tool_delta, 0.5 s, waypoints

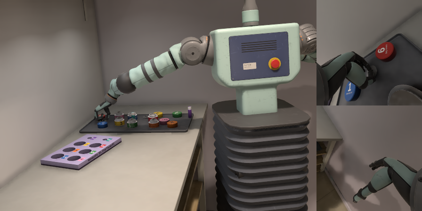R 476 381 1867, 0 100 -1, -7 1 100, 81, tips 13 -10 103, 18 89 104, 3 90 105. L -326 536 1819, 0 100 0, 99 0 12, 0, tips 15 -32 90, 16 -44 91, 6 -37 58. Base. Camera 544, -2 25 97, 100 8 0

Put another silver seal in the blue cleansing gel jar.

R500500500500500500500t500500500 L498542448500500563500t500497499i500504498m500500496 B501501500
